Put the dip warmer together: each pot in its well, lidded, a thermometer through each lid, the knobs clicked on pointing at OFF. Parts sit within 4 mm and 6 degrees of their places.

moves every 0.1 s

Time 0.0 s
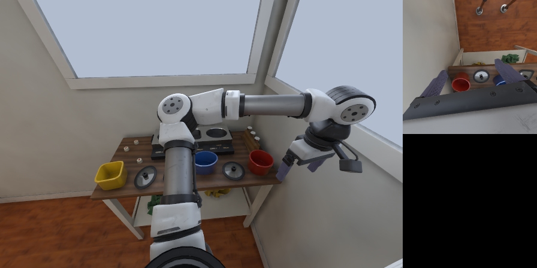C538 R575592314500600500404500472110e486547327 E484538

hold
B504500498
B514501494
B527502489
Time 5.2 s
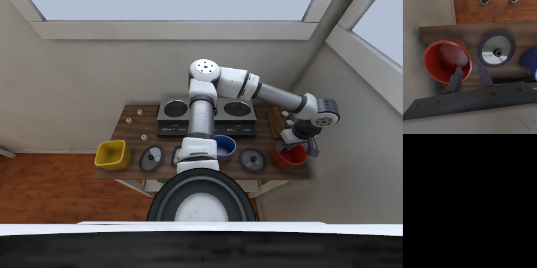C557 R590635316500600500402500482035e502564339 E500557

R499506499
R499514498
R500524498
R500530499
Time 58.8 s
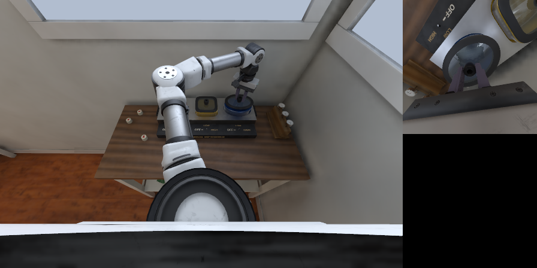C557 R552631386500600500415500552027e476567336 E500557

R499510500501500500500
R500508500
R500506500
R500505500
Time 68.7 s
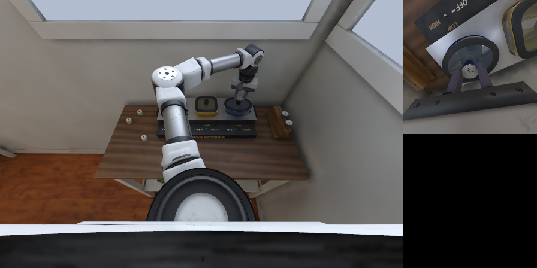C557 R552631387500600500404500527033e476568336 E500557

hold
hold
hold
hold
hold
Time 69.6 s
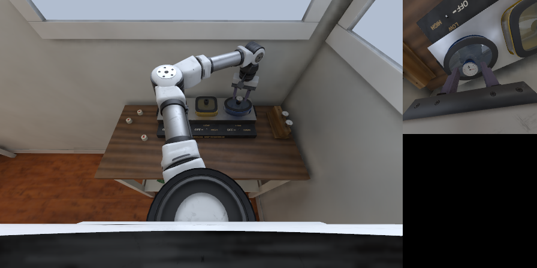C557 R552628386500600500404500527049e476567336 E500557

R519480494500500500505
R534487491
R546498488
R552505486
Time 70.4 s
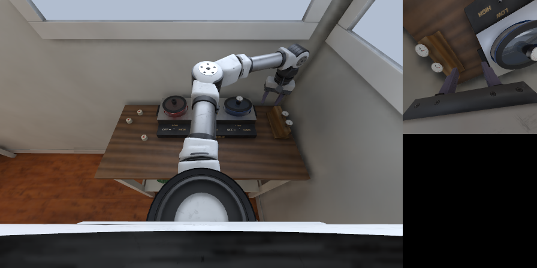C557 R590628376499600500404499527054e505566339 E500557

R551508486500500499505
R547507486
R541506488
R530504492
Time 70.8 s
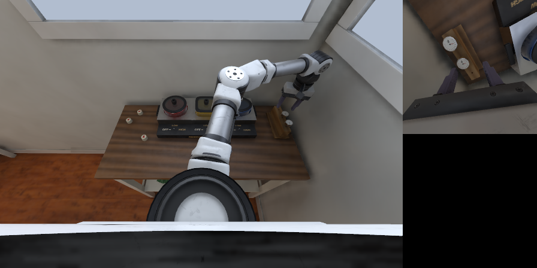C557 R609630370500600500404500527059e523568337 E500557

R518503495500500500500
R508501498
hold
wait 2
R500506500
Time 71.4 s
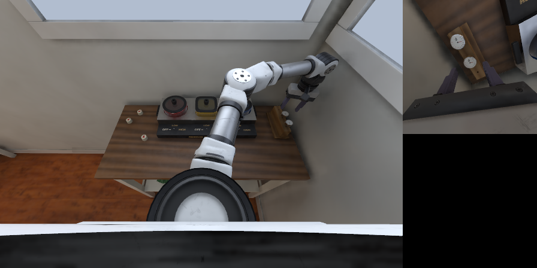C557 R613631370500600500404500527059e528569335 E500557

R500513501
R500521501
R500526501
R500523500
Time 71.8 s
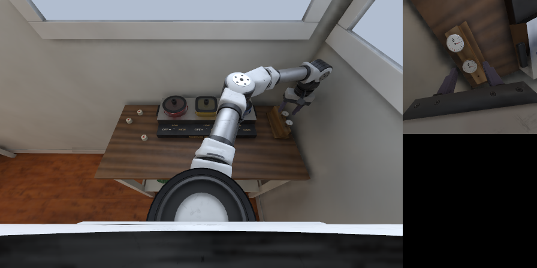C557 R612639370500600500404500527059e528573335 E500557

R500515500
R500507500
hold
R500500500
R500500500500500500460
R500500500500500500460
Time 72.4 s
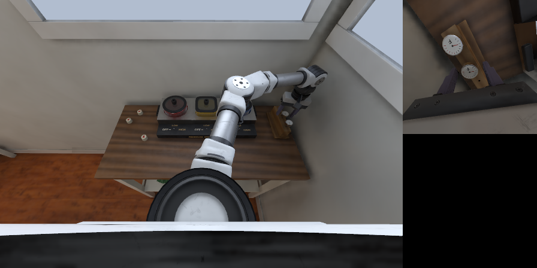C557 R613643370500600500404500527059e529575335 E500557

R500500500500500500460
hold
R500500500500500500460
R500500500500500500463
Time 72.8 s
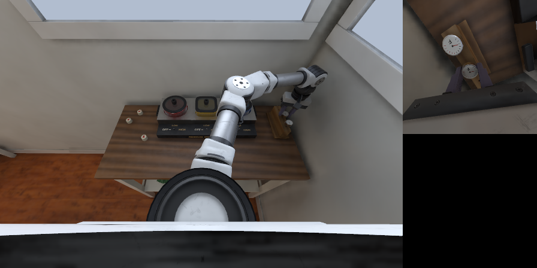C557 R613643370500600500404500527033e529575335 E500557

hold
hold
hold
hold
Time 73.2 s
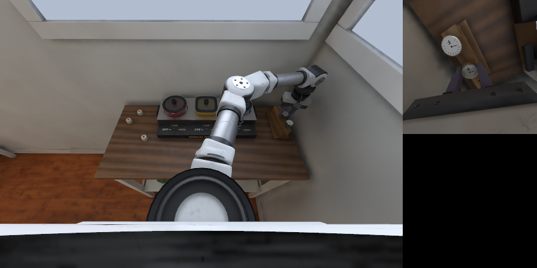C557 R613643370500600500404500527033e528575335 E500557

hold
hold
hold
R500494500
R500486500
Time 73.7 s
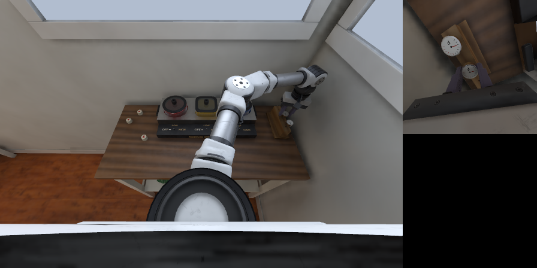C557 R613642370500600500404500527033e528575335 E500557

R499474500
R500464499
R500457499
R498455500
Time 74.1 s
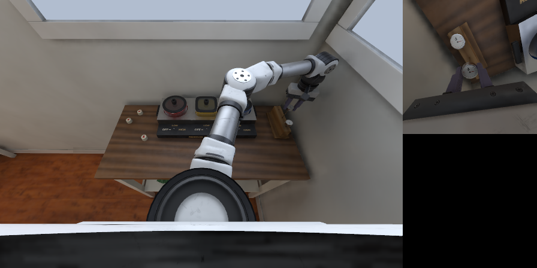C557 R613628370500600500404500527033e528567335 E500557

R488457501
R475461504
R461471506
R453481507
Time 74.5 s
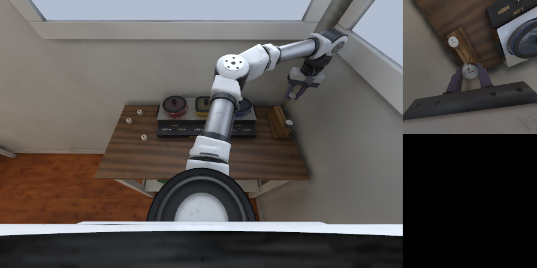C557 R603612371500600501404500527033e518559336 E500557

R449488508
R448490508
R447491508
R447492508
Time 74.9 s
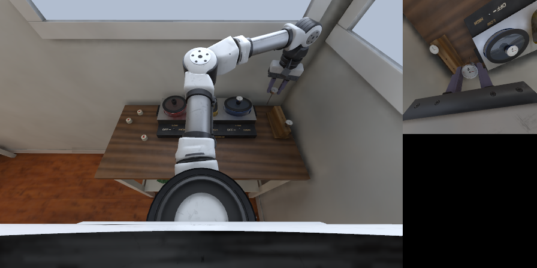C557 R584608374500600500404500527033e497556337 E500557

R447493508
R448494508500501501500
R448493508
R448493508
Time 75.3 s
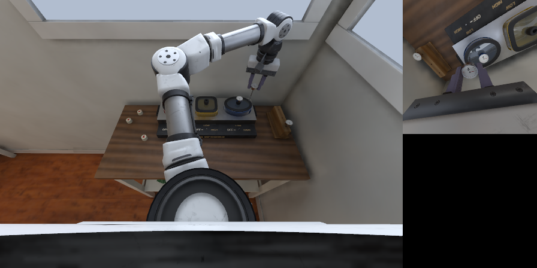C557 R558604378500600501404500528033e479554334 E500557

R447493508
R447493508
R448494509
R448495509
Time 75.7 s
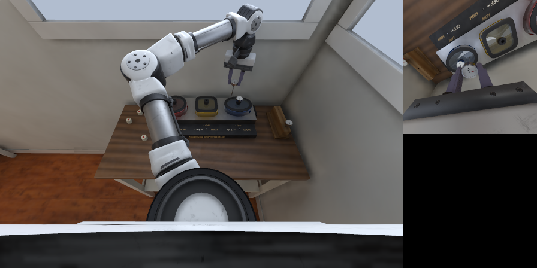C557 R536601382500600500404500527033e463554328 E500557

R447498508
R448501508
R454508507
R462514506
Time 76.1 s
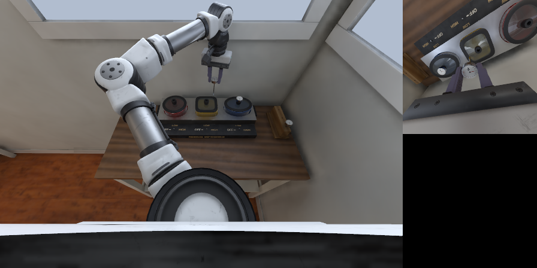C557 R516601385500600500404500527033e450555321 E500557

R476516504
R489513502
R498508501
hold
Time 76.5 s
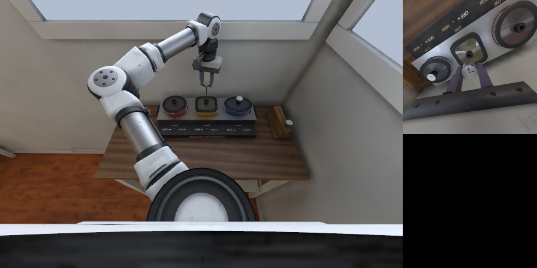C557 R507607386500600500404500527033e446558319 E500557

hold
hold
R500504500
R501509500
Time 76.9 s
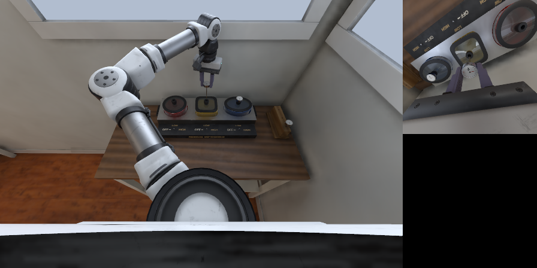C557 R508608387500600500404500527033e446559319 E500557

R501512500
R501512500
R500515500
R499520500
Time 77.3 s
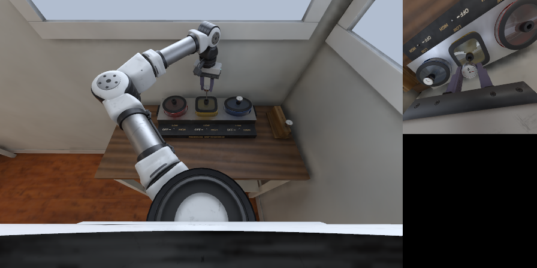C557 R508615386500600500404500528033e446561320 E500557

R500526500
R500530500
R500531501
R500527500
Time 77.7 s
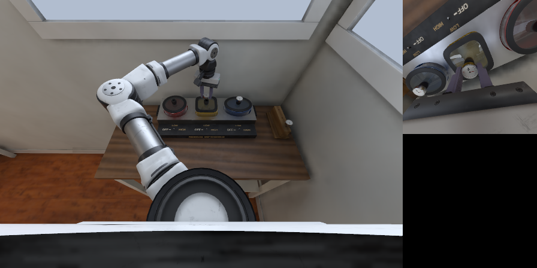C557 R508627387500600500404500528033e445567320 E500557

R500520500
R500511500
R500505500
hold
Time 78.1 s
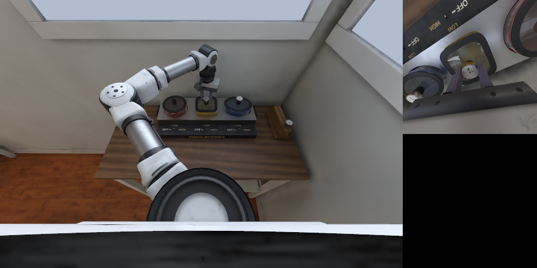C557 R508631386500600500404500528033e445570320 E500557

hold
R500500500500499500516
hold
R500500500500500500500
hold
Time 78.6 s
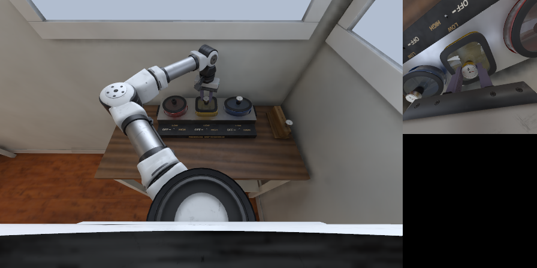C557 R508631386500600500404500527033e445570320 E500557

hold
hold
hold
hold
R500494500
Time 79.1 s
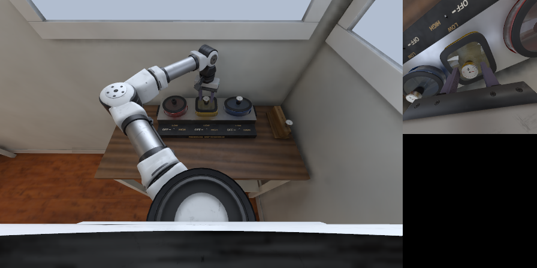C557 R508631386500600500404500527049e445570320 E500557

R502488499
R510481497500498500500
R521480494500496500503
R535488490500494500500
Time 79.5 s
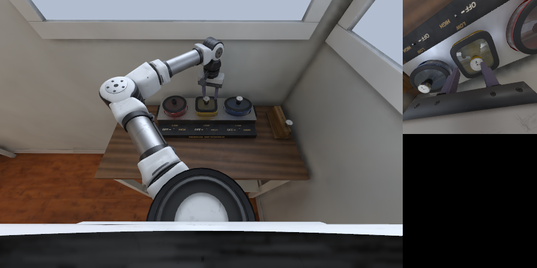C557 R514624385500600500403500523050e447566321 E500557

R546498486500494500500
R551504485500494500500e526502517
R552504485500494500500e528504517
R552504484499494500500
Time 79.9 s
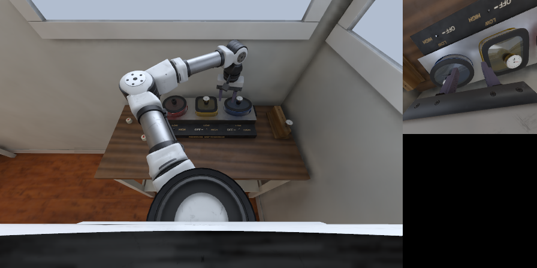C557 R536625378500600500401500514052e457566328 E500557

R552504484499494500500
R551505485500494500503
R551504485500494499500
R552503485500494499500
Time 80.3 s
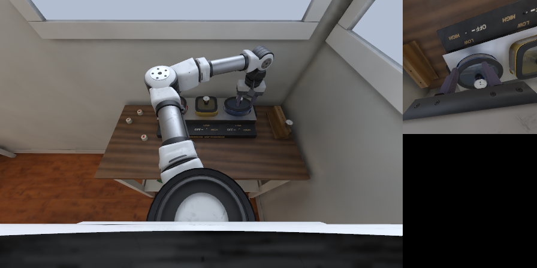C557 R558627371500600500400500505055e472567334 E500557

R552504484500494500500
R552504484500494500500
R552504485500494499500
R552504485500494499500
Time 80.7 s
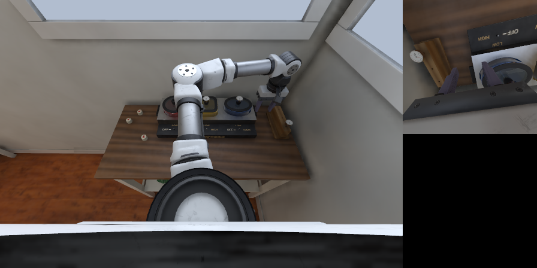C557 R580628365500600500400500496055e490567339 E500557

R552504485500494500503
R552503485500494500500
R551503485500494499504
R547503485500495499500
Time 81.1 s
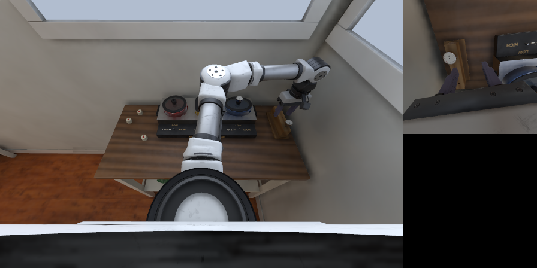C557 R602630358500600499401500487058e511568339 E500557

R541503487500495499500
R530502491501496500500
R518502495
R508500498
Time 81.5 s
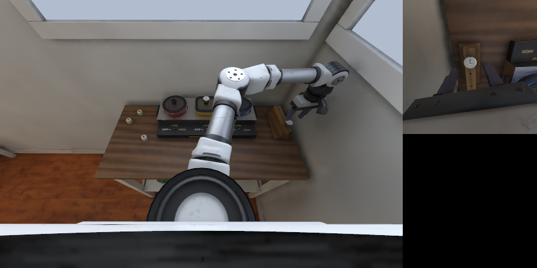C557 R613631355499600500401499483059e524569337 E500557

hold
hold
hold
R499506500
R498513501
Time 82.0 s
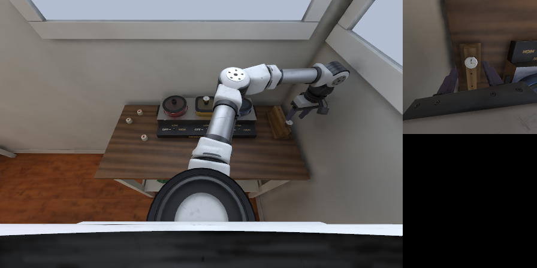C557 R613631355500600500401500483059e524569336 E500557

R498521501
R499526501
R499523501
R499515500
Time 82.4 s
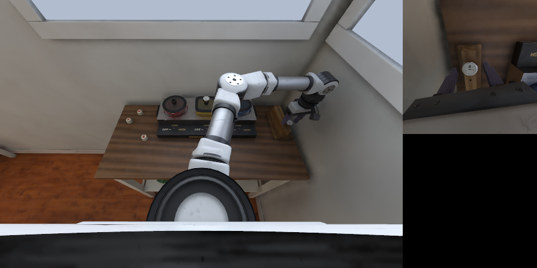C557 R613641355500600500401500483059e524574337 E500557

R500507500
hold
hold
R500500500500499500460
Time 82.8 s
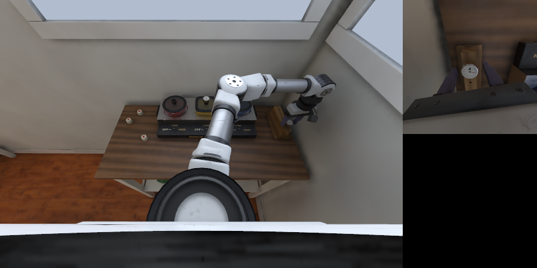C557 R613643355500600500401500483059e524575337 E500557

R500500500500499500460
R500500500500500500460
hold
hold
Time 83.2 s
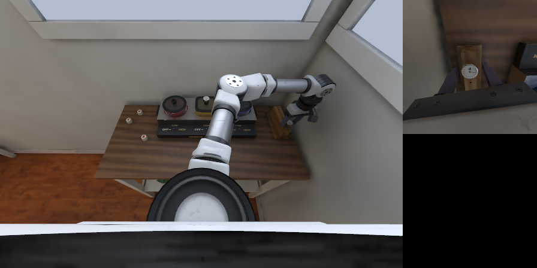C557 R613643355500600500402500483049e524575337 E500557

R500500500500500500460
R500500500500500500466
hold
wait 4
R500494500
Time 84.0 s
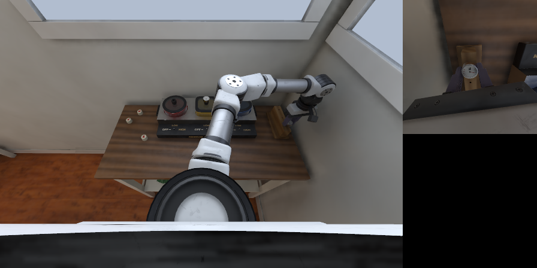C557 R613643355500600500402500483033e524575337 E500557

R500486500
R500473500
R500463499
R499457499
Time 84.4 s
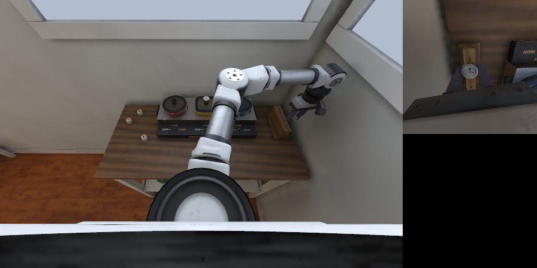C557 R613630355500600500402500482033e523569337 E500557

R495456500
R477466505e477486503
R459478509
R448488511
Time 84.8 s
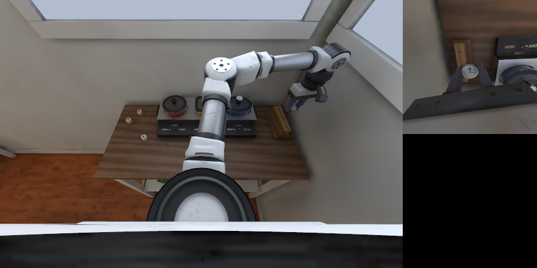C557 R601617358500600501402500482033e514562338 E500557

R447492511
R447495511
R447496511
R446497511
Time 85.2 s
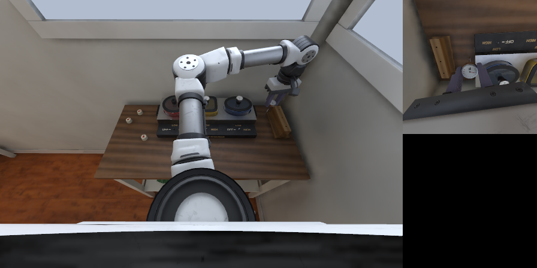C557 R578615362500600500402500482033e492561338 E500557

R447497511
R447497511
R447496511
R447496511
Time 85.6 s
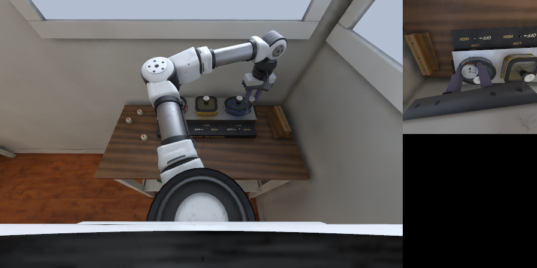C557 R558613367501600500402501482033e473560334 E500557

R447497511
R447497511
R447496511
R447496512
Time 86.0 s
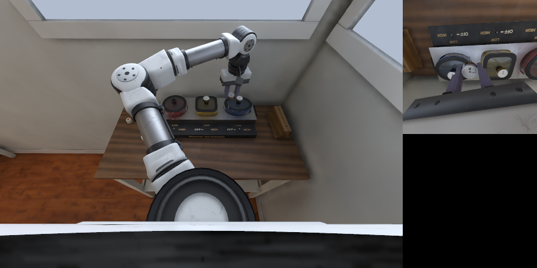C557 R535612371501600500402501482033e456560326 E500557

R447497512
R447497511
R447496511
R447496511
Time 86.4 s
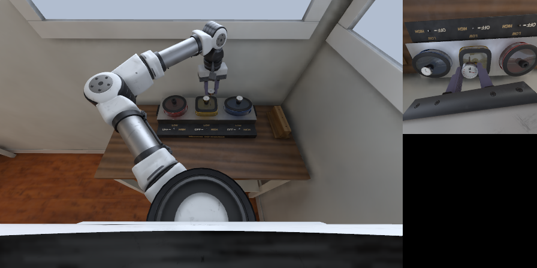C557 R512610376501600500402501482033e443561317 E500557

R447496511
R447496512
R447496512
R447496511
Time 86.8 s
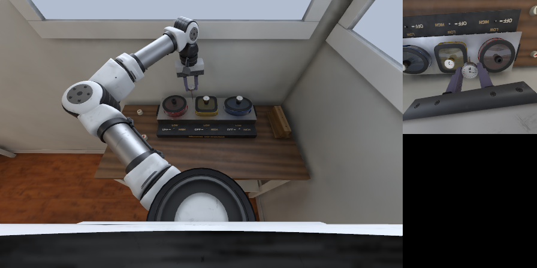C557 R490609381501600500402501482033e435561309 E500557

R447496511
R451496511
R457497509
R470498507501501501500
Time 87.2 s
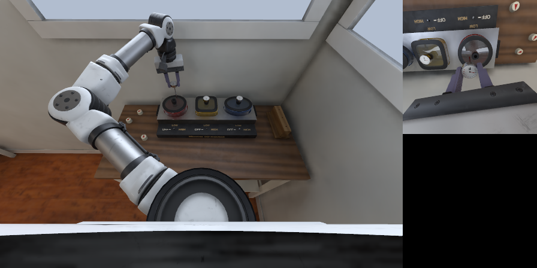C557 R467607386500600499402500482033e431561304 E500557

R481499504
R492499502
hold
R500500500
R500500500
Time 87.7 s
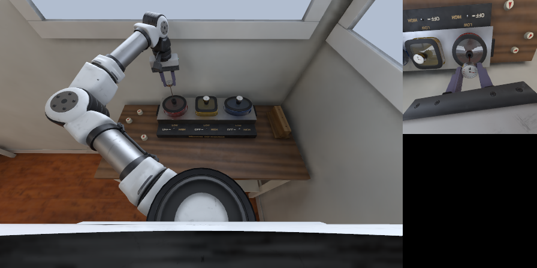C557 R464607387500600500401500483033e430561303 E500557

R500501500
R501504501500499500500
R501508501
R501510501
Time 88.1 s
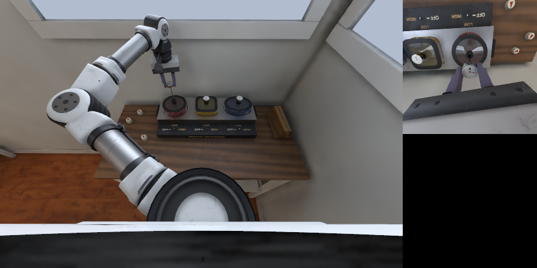C557 R464609387500600500402500482033e430562303 E500557

R500511500501500500500
R500511500
R500512500
R500517500
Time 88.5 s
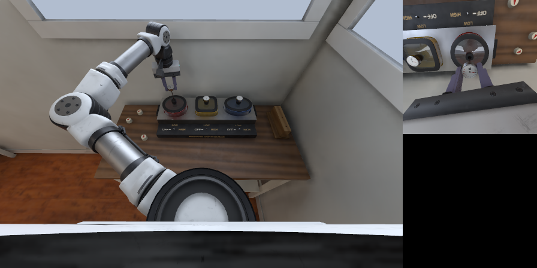C557 R464614387500600501402500482033e429564303 E500557

R499523500
R499527500
R500528500
R500525500
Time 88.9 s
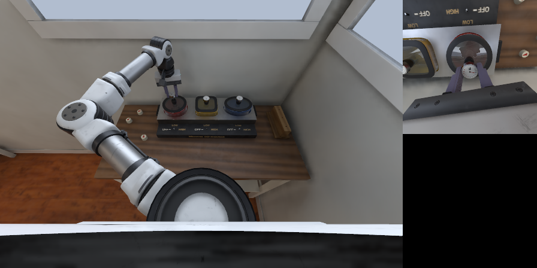C557 R464626387500600501402500482033e428570302 E500557

R500521500
R500515500
R500509500
R500504500
